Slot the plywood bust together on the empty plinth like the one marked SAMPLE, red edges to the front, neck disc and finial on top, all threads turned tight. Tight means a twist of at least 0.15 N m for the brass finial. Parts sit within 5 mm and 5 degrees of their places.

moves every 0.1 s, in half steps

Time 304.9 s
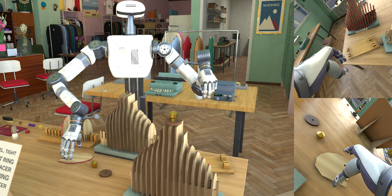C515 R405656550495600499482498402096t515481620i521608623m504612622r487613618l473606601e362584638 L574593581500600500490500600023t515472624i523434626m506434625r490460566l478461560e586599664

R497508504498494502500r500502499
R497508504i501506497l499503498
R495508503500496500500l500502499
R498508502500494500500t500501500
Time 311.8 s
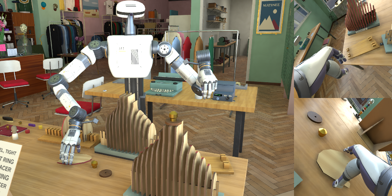C515 R404662548495600497489497401096t515481619i521608623m504613622r487613618l473608600e364586638 L574593581500600500490500600023t515472624i523434626m506434625r490460566l478461560e586599664

hold
R500504500
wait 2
Rt500501501i501501499m500498501r500498501l499499501
Rt500509505i501497501m500494503r500491504l499494504
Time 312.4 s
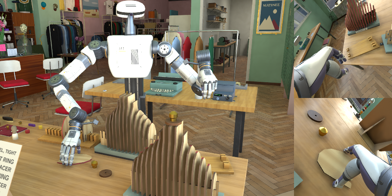C515 R404663548495600497489497401096t515481619i521608623m504612622r487613618l472608600e364587638 L574593581500600500490500600023t515472624i523434626m506434625r490460566l478461560e586599664

Rt500504501i500495502m500499500
Rt500503502m500496503r500496502
Ri500501500m500497502r500497500
R500502500
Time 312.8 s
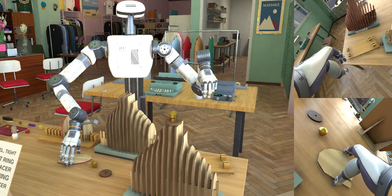C515 R404663548495600497489497401096t515485622i521603625m504608625r487605621l472603603e364587638 L574593581500600500490500600023t515472624i523434626m506434625r490460566l478461560e586599664

R500506500t501503501m501500500r500496500l501498501
Rt501507502i500498501m500500499r500497500
R500506502t501512503i500496501m500499500
Rt500514504i500494502m500497501
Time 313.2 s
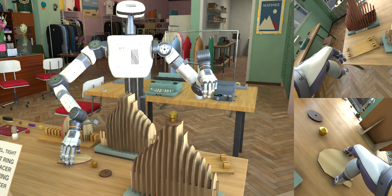C515 R404663548495600498489497401096t515487623i521603625m504606625r488601621l472601604e364587638 L574593581500600500490500600023t515472624i523434626m506434625r490460566l478461560e586599664

R500506500t501512503i500495501
Rt501512503i500492501m500494500r500495500l500496502
R498508500t501514504i500490502m500494501
Rt501512503i500492501
Rm500497501r500499500
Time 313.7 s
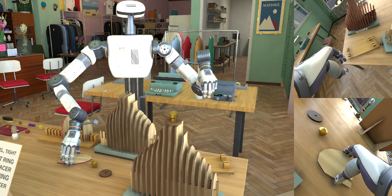C515 R404663548495600497489497401096t514487623i521602625m504604625r488597621l472597606e364587638 L574593581500600500490500600023t515472624i523434626m506434625r490460566l478461560e586599664

R500506502t501516504i499491501m500496500
Ri499490502
Rt501516504r500499501
R498508500
Rt501515504i499491502m500497501
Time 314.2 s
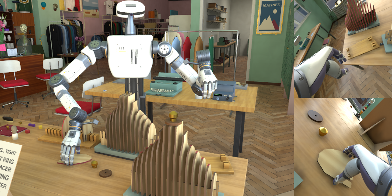C515 R404663548495600498489497401096t514487623i521601625m504603625r488597622l472597606e364587638 L574593581500600500490500600023t515472624i523434626m506434625r490460566l478461560e586599664

R500506502t501514504r500499500
Ri500492502
Rt501511503i500493501m500498500
R498508500t501509503i500494501
Rt501508502
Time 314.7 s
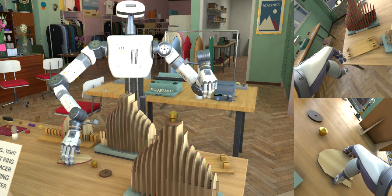C515 R404663548495600497489497401096t514487623i521602625m504604625r487597622l472597606e364587638 L574593581500600500490500600023t515472624i523434626m506434625r490460566l478461560e586599664

Rm500499500
Rt501507502i500495501
Ri500496501
Rr500504500l500505498
